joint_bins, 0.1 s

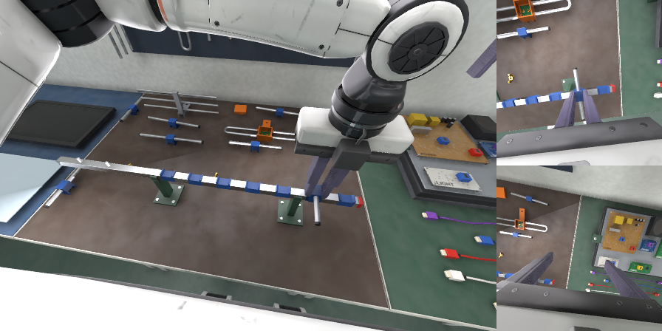R joints 120 32 -100 57 -72 109 -154, 550 -285 273, 0 0 -100, 0 -100 0, 128. L joints 113 -3 -97 91 112 -82 90, 352 -94 119, 1 -1 -100, -2 -100 1, 19. Torso joints 272. Base. Head 8 52. Camera 145 10 434, 61 9 -79, 14 -99 0

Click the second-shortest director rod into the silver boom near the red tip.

128 128 128 127 128 128 128 255 128 128 128 127 128 128 128 63 128 128 128 128 128 128
